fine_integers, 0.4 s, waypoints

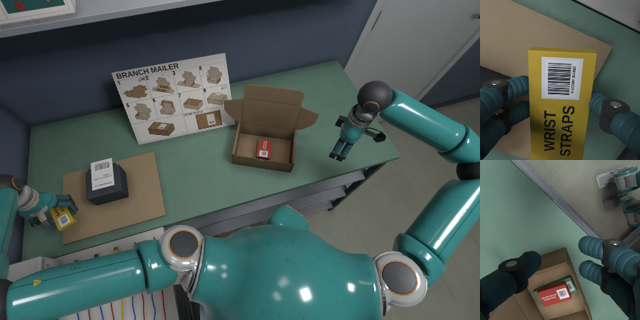R 391 -169 265, -1 0 -100, -94 34 0, 31, tips 0 -24 145, 12 23 147, -12 24 147. L 120 678 138, 1 1 -100, -69 72 0, 45, tips 0 31 145, 12 -30 147, -12 -30 146. Base. Camera -42 102 959, 46 4 -89, 11 -99 1
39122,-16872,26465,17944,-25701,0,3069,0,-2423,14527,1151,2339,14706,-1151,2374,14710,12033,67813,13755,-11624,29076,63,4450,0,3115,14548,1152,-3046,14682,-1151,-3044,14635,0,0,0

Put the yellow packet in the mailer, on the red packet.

39157,-16873,26503,17948,-25707,2,3050,0,-2369,14561,1151,2364,14709,-1151,2395,14714,21961,56231,14223,-8965,30090,16,2954,0,1767,14250,1151,-1907,14472,-1151,-2003,14439,-3,2,-1
